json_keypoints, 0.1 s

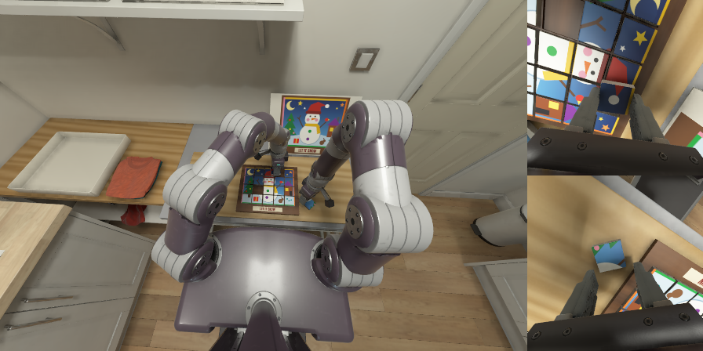R 330 -173 61, 1 1 -100, -64 77 1, 53. L 468 -32 68, 0 1 -100, 99 13 0, 44. Base. Camera 10 1 771, 51 3 -86, 5 -100 0
{"right": {"points": [329.6, -175.0, 180.6, 353.8, -201.5, 60.4, 307.0, -145.5, 60.8]}, "left": {"points": [468.0, -32.4, 188.4, 500.1, -27.7, 68.5, 436.6, -35.9, 68.3]}, "base": [0.0, 0.0, 0.000]}

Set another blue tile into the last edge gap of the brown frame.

{"right": {"points": [321.5, -189.6, 175.6, 346.0, -215.8, 55.4, 296.3, -162.3, 55.9]}, "left": {"points": [468.1, -52.6, 183.5, 496.3, -52.8, 63.5, 440.2, -53.1, 63.4]}, "base": [-0.2, 0.1, 0.000]}
